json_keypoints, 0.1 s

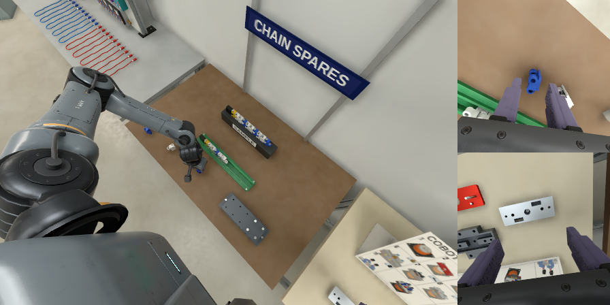R 340 -486 187, 0 0 -100, 0 100 0, 94. L 266 328 66, 0 0 -100, -43 90 0, 38. Base. Head 47 69. Camera 198 41 921, 25 27 -93, 73 -68 0
{"right": {"points": [339.9, -486.1, 306.6, 339.9, -543.1, 186.6, 340.0, -429.1, 186.6]}, "left": {"points": [266.3, 327.7, 185.9, 253.7, 354.3, 66.0, 278.4, 301.8, 65.8]}, "base": [0.0, 0.0, 0.000], "head": [0.818, 1.199]}

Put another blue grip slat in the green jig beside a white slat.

{"right": {"points": [339.8, -486.0, 306.4, 339.8, -543.0, 186.3, 339.9, -429.0, 186.4]}, "left": {"points": [267.7, 327.8, 180.9, 255.2, 354.4, 61.0, 279.7, 301.8, 60.8]}, "base": [0.0, -0.1, 0.000]}
